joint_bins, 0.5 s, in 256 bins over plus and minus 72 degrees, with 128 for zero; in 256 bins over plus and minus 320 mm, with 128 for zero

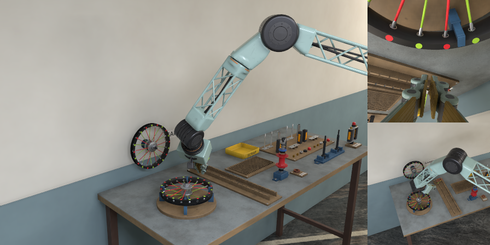R joints -1 67 79 -55 58 -30, 917 -212 72, -9 -69 -72, 96 -26 14, 6. Torso joints 260. Base. Camera 802 1319 733, 12 -95 -28, -99 -12 0

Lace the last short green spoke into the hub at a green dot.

117 118 175 65 113 161 0 128 128 128 128
